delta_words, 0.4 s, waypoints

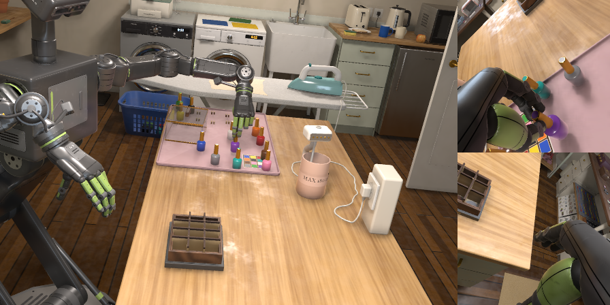R -249 568 932, 0 100 0, 97 0 -24, 96, tips 15 -12 123, 21 106 124, 4 106 125, -13 107 122, -28 104 102. L 103 687 1697, 1 100 -7, -2 7 100, 6, tips 15 -37 124, 24 -60 125, 6 -57 124, -10 -40 61, -20 -39 55. Base. Camera 1626, 4 41 91, 99 -11 0

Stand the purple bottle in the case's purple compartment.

R right 0 tipaway 0t500500500 L right 1 up 7 tipaway 0 close 6t501489496i498508497m500504498r500499497l500499497 B500500500
